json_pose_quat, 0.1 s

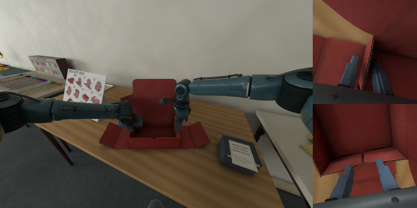R 524 -114 863, 2 0 -100, 100 2 2, 41. L 556 122 819, 51 0 -86, 1 -100 0, 25. Base. Camera 118 0 1243, 85 -1 -53, -1 -100 0
{"right": {"position": [0.524, -0.114, 0.863], "rotation": [0.007, 0.698, 0.716, 0.010], "gripper": 0.041}, "left": {"position": [0.556, 0.122, 0.819], "rotation": [0.000, 0.965, 0.006, 0.262], "gripper": 0.025}, "base": [0.000, 0.000, 0.000]}

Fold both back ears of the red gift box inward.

{"right": {"position": [0.519, -0.115, 0.853], "rotation": [0.004, 0.697, 0.718, 0.002], "gripper": 0.042}, "left": {"position": [0.556, 0.122, 0.820], "rotation": [0.000, 0.966, 0.006, 0.259]}}
